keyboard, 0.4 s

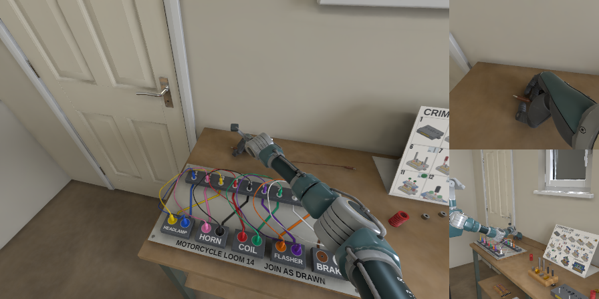R 48 584 607, -50 84 22, 40 0 91, 11, tips 18 28 106, 18 65 107, 6 43 74, -10 40 66, -21 39 60. Base. Camera 1431, 0 69 72, 100 0 0

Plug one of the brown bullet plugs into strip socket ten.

> x4 thumb 0 5 0 index 1 -4 0 ring 0 0 1
